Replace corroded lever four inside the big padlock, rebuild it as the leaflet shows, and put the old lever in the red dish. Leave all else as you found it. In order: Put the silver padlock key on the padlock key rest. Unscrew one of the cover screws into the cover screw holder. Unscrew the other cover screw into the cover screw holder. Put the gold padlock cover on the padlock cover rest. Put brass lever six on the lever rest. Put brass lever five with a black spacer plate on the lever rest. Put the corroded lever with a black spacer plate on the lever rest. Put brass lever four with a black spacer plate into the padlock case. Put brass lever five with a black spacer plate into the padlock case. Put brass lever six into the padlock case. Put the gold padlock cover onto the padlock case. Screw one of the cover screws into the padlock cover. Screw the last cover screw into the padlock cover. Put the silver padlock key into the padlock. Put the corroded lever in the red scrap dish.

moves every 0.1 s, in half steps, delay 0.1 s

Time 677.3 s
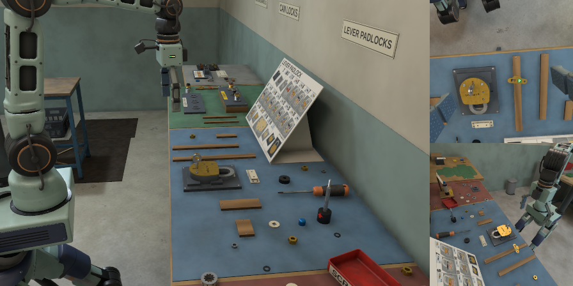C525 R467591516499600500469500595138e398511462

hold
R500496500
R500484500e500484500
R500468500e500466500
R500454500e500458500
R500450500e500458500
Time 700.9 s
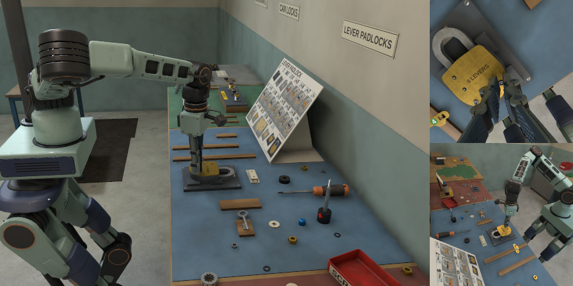C525 R487631489500600500500500400008e428539428

R499504499500396500500
R499504499500394500500e503536486
R499504499499410501500
R500504497499438501500e506536489
R500504497500464500500e503544486
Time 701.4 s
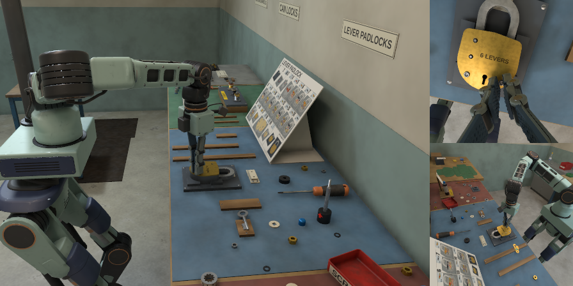C525 R487631489500600500568500427008e429548424

R500504497500486500500
R500504497500496500500
hold
hold
R500504497500500500509
hold
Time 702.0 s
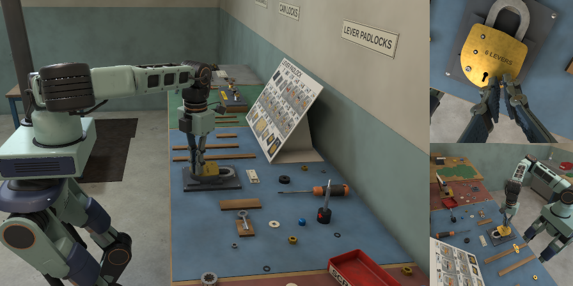C525 R487631489500600501573501431008e429551423

hold
hold
hold
hold
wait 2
R499502499499508501500e501504499
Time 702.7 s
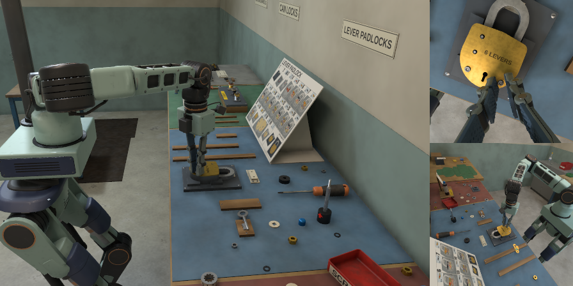C525 R487631489500600501573500431016e429551423

R499502499499524501500
R500502500500550500500
R500502500500580500500e496480504
R501502501500598500500
R501502501500604500500e497472508
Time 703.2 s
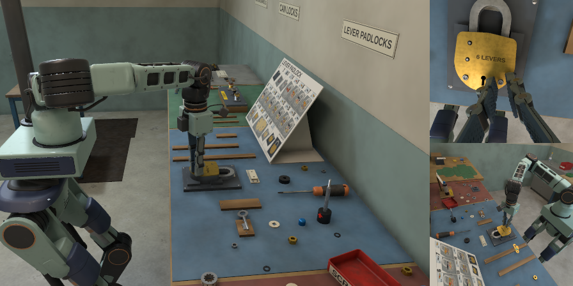C525 R487631489500600500534500406017e429547425

R501502501501604499500
R501502499501604499500e494472508
R501502499500604500500
R501502499501604501500e497470514
R501502499500604500500
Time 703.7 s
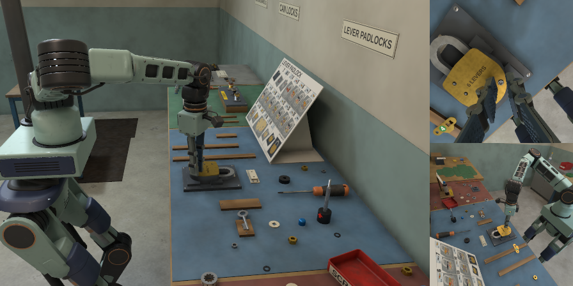C525 R487631489500600500440500420017e428539428

R501502499500604500500e497468517
R500502500500602500500
R500502503500602500500e498466518
R500502503500604500500
R501502501500602500500e498466524
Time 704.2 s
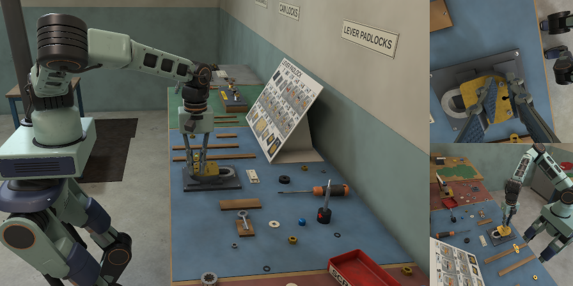C525 R487631489500600500400500505017e427529433

R501502501500604500500
R501502501501604501500
R501502501501602499500e498466530
R501502501500602500500
R501502501500604500500e500466534
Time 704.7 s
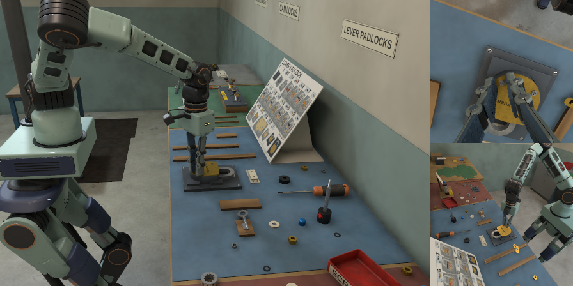C525 R487631489500600500449500586017e426519442

R501502501500604500500
R500502500501604499500
R501502501501602499500e498468538
R500502500500604500500
R501502499501602501500e502474540
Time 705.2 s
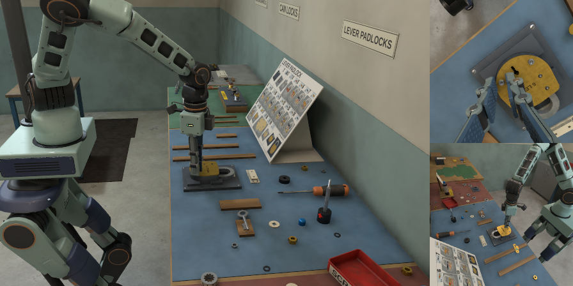C525 R487631489500600501544499590017e425509453

R501502499501602501500
R501502499500604500500e501478541
R500502500500604500500
R500502500500604500500
R500502503500602500500e504484538
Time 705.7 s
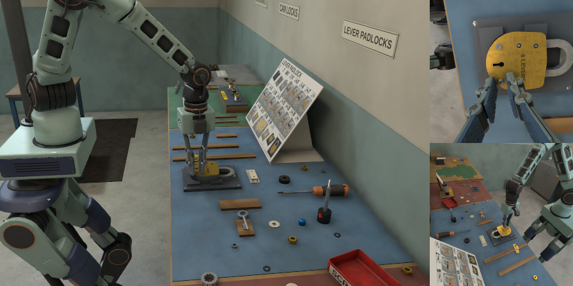C525 R487631489500600501599500513017e425503464

R500502503500602500500
R500502503500602500500
R500504503500604500500
R501504501500588500500
R501504501500562500500e504490538
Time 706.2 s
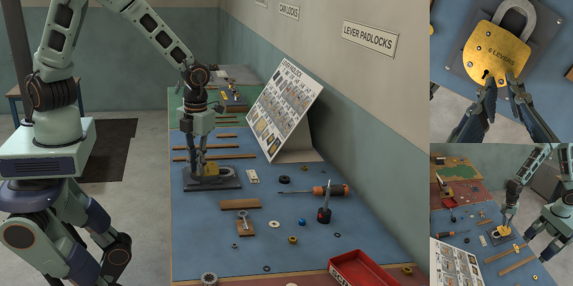C525 R487631489500600500567500425017e426499475

R501504501500534500500
R500504503500514500500
R501504501
hold
hold
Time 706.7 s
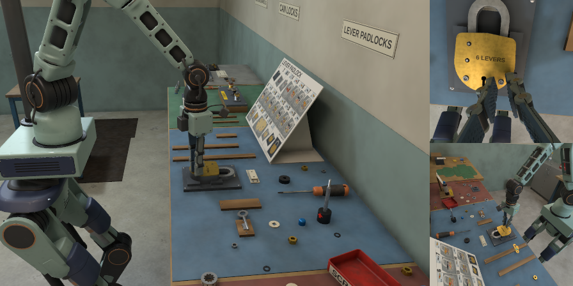C525 R487631489500600500547500412017e426498478

R501504501500498500492
hold
hold
hold
R500502500500490500497
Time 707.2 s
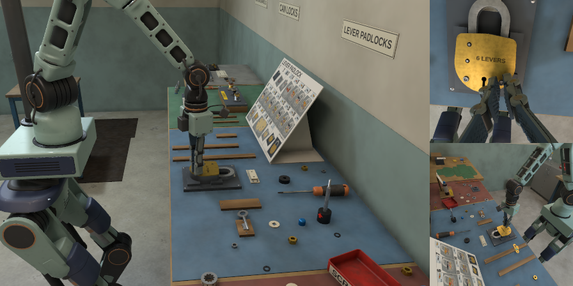C525 R487631489500600500547501412008e426498478

R500502500500474500500
R500502500500448500500
R499502499500418500500
R499502499500402500500
R499502499499396499500
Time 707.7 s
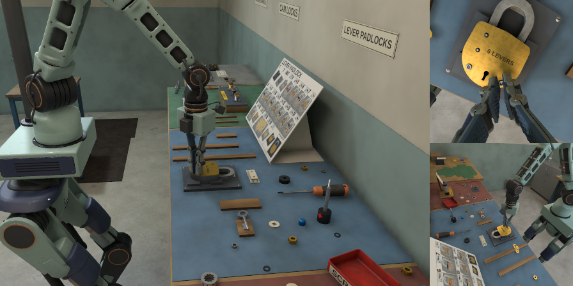C525 R487631489500600501592500461007e426499474

R499502499499396499500e499512465
R499502499500398500500
R500502497500398500500
R500502497499396501500e502520459
R500502500499396501500
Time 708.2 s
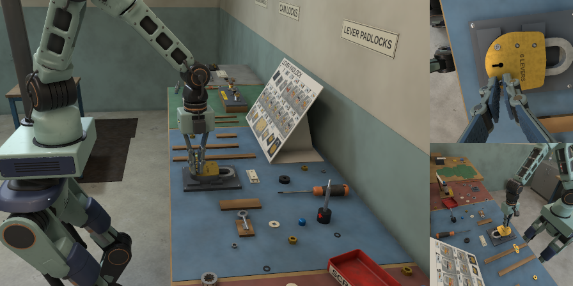C525 R487631489500600500588500547007e426503465

R500502500500398500500e501522455
R500502500500396500500
R500502500500396500500
R500502500500398500500e501530455
R501502499500396500500
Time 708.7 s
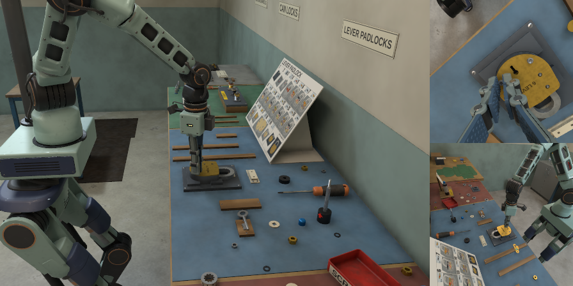C525 R487631489500600500510500599007e426509453

R501502499500396500500e502536453
R500502500500396500500
R500502500500398500500e503538458
R500502500500398500500
R500502500500396500500e503542460
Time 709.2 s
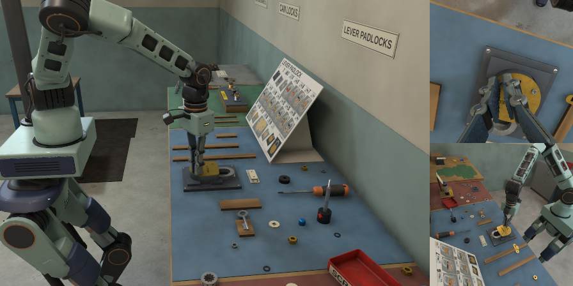C525 R487631489500600501423500563007e426518442

R500502500500396500500
R500502500500398500500e505540468
R500502500499398499500
R500502500500398500500e503542472
R500502500500398500500
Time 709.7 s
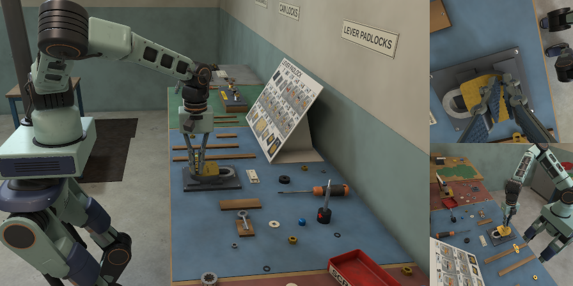C525 R487631489500600500404500471007e427529433

R500502500500398500500e505540476
R500502500500396500500
R500502500500396500500e505538479
R500502500499398499500
R500502500500398500500e503536483
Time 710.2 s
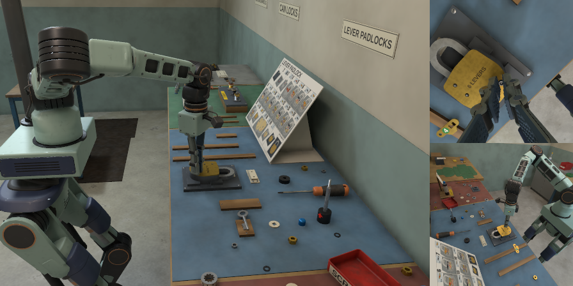C525 R487631489500600500481500402007e428538428

R500502500500396500500
R499502499500398500500e503534486
R499502499499396499500
R499502499500412500500e503528492
R499502499500438500500e504536490
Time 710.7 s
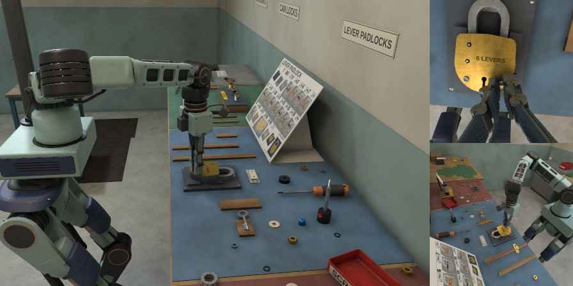C525 R487631489500600501561500420007e428547424

R500502497500464500500e506542489
hold
R500502500500498500500
hold
hold
R500502500500500500509
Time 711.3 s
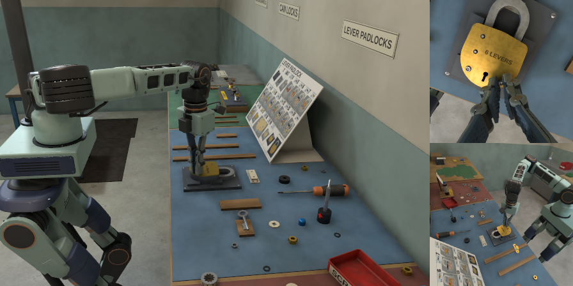C525 R487631489500600501573500432007e429552423

hold
hold
hold
R500502500499510501500
R500502500500526500500
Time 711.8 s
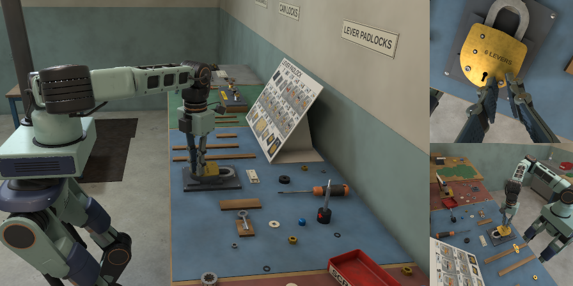C525 R487631489500600500571500430016e429552423

R499502501501552501500
R499502501501580501500e499486504
R501502501500598500500
R501502501500604500500e497474508
R501502501501604499500
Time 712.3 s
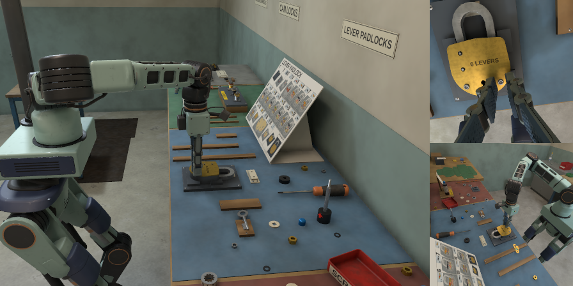C525 R487631489500600500505500400016e428546425

R501502501501604499500e496472510
R501502499500602500500
R503502500500604500500
R501502501500604500500e497466517
R500502500501602501500
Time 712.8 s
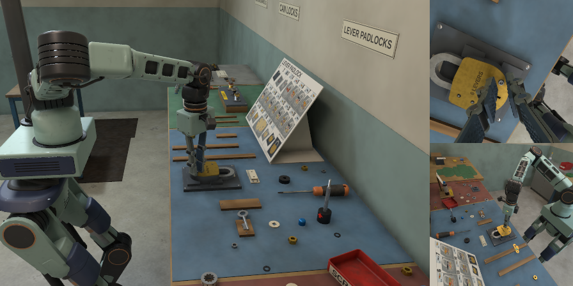C525 R487631489500600500419500441017e427537429

R500502500501604501500e497468517
R501502501500604500500
R500502500500604500500e497466520
R500502503501602499500
R501502501500602500500e497464525
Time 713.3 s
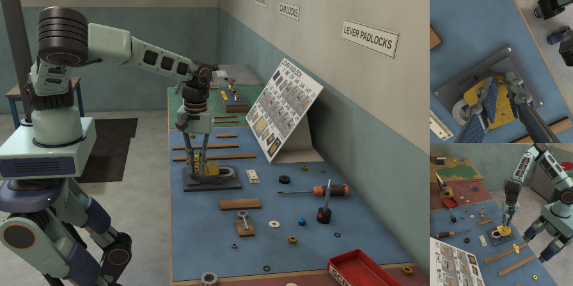C525 R487631489500600500406500535017e426527434

R501502501500602500500
R501502501500604500500e500464531
R500502503500602500500
R501502501503602500500
R501502501501604499500e498466535
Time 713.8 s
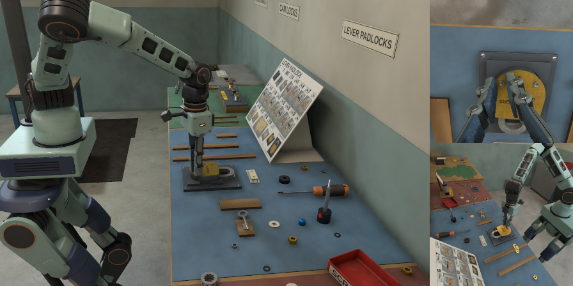C525 R487631489500600501487499599016e426516444

R501502501500604500500
R500502500501602501500
R503502500500602500500e499472540
R501502499500604500500
R501502499500604500500
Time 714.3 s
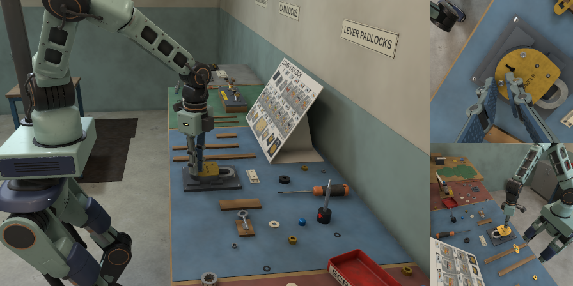C525 R487631489500600501568500573016e425508455

R501502499500602500500e502476540
R501502501501602501500
R499502501501604501500
R500502503500604500500e499482540
R499502501500602500500
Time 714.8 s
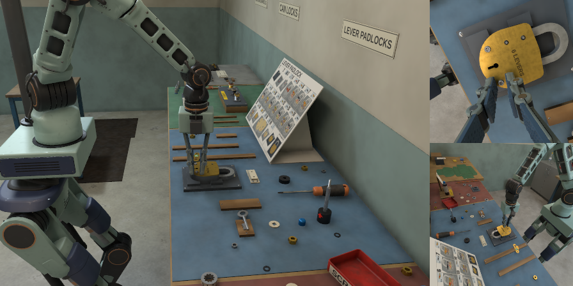C525 R487631489500600501597500474017e426502466

R500502500500602500500
R500502503500602500500e504488535
R500502503500588500500e504488538
R500502500500562500500e504488544
R501502501500536500500
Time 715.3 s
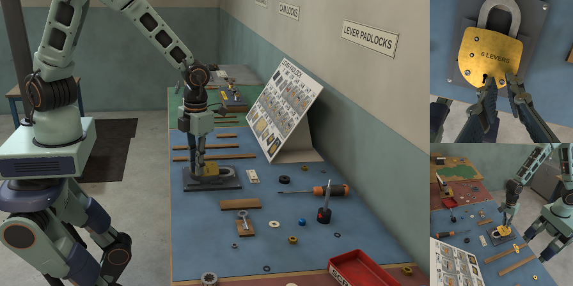C525 R487631489500600501553501415017e426498477

hold
R501502499500502500500
hold
hold
R499502499500498500492
hold
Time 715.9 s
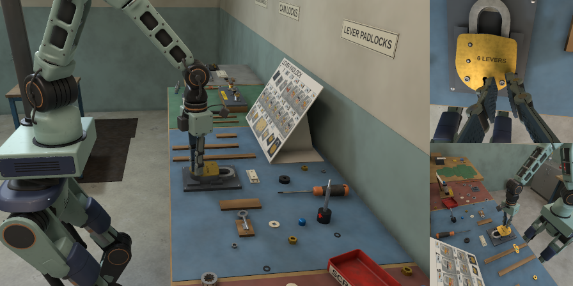C525 R487631489500600501548501412014e426498478

hold
R500502500
R500502500500490500497
R500502500500474500500
R500502500499450501500
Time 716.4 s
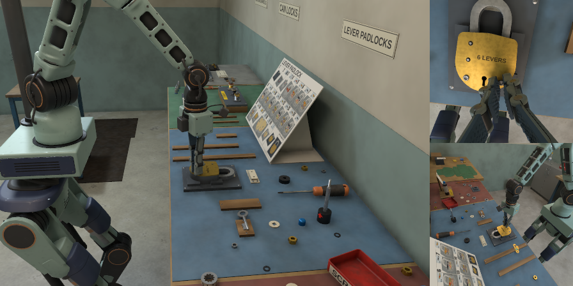C525 R487631489500600501555501417008e426498477

R500502500497420500500
R500502500500402500500
R500502500500396500500
R500502500500396500500e498512463
R500502500500394500500
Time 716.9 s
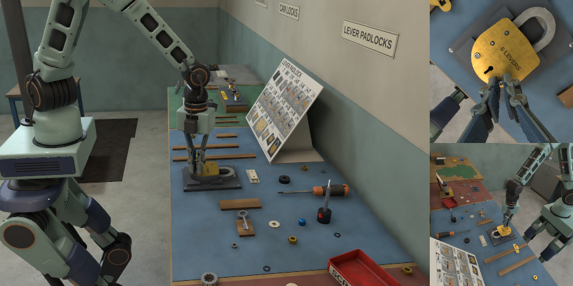C525 R487631489500600500599500489008e426500471

R500502500500396500500
R500502500500396500500e499518456
R500502500500396500500
R500502500500396500500
R500502500500394500500e501526452
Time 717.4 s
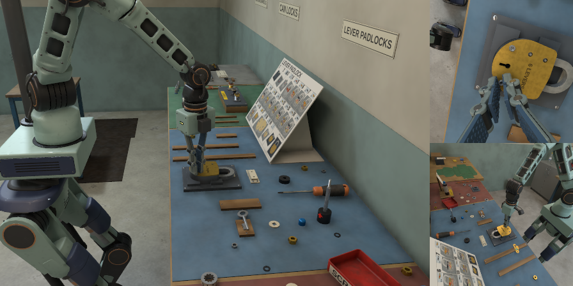C525 R487631489500600500564500577008e425504461

R500502500500396500500
R500502500500396500500e502532453
R500502500500398500500
R501502499500398500500e503536455
R501502499500396500500
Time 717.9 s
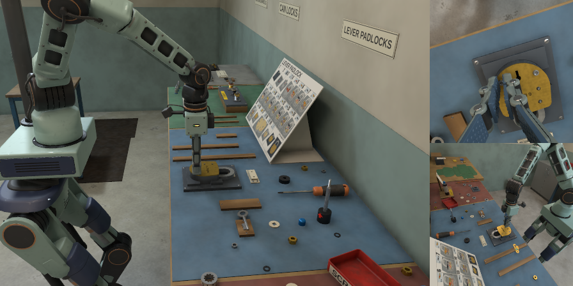C525 R487631489500600500471500596008e425512448

R501502499500398500500e503540458
R500502500500398500500
R500502500500398500500e503540463
R500502500500396500500
R500502500500396500500e505542465
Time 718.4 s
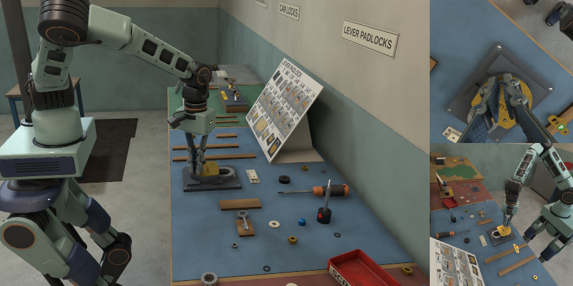C525 R487631489500600501404500529008e426522438

R500502500499398499500
R500502500499396499500e503540472
R501502499500396500500
R501502499500396500500e503542475
R501502499500398500500
